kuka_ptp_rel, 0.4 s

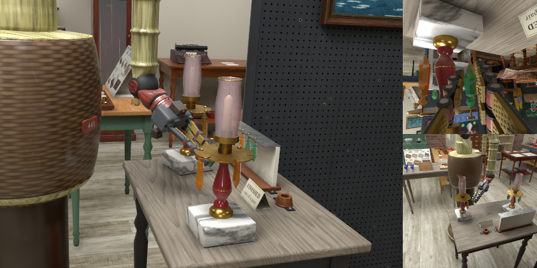R joints -62 30 80 71 84 -57 1, 410 222 158, 77 -32 -54, 39 92 1, 17. Torso joints 472. Base. Camera 683 -865 524, -25 93 -26, 96 27 6

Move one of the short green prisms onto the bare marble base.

PTP_REL {A1 1.47, A2 -0.43, A3 0.42, A4 0.52, A5 -1.30, A6 -0.12, A7 0.37}
GRIP(12.1)
